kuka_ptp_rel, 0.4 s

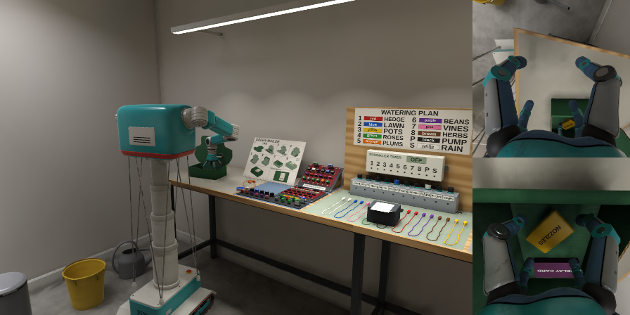R joints 65 24 -79 76 71 -75 -69, 466 -91 893, 0 0 -100, -69 72 0, 95, tips 0 -54 124, 55 0 123, 0 54 123, -54 0 123. L joints 49 52 -59 113 -111 90 110, 393 225 978, 0 -1 -100, 72 69 -1, 96, tips 0 55 123, 55 0 123, 0 -55 123, -55 0 123. Torso joints 586. Base. Camera -1539 -1338 1454, 87 46 -20, 46 -89 -2

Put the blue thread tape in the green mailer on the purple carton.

R: PTP_REL {A1 2.86, A2 8.41, A3 2.07, A4 12.49, A5 3.68, A6 -4.45, A7 4.63}
R: GRIP(95.1)
L: PTP_REL {A1 0.12, A2 -0.16, A3 -0.05, A4 0.03, A5 -0.03, A6 0.16, A7 0.20}
L: GRIP(96.6)
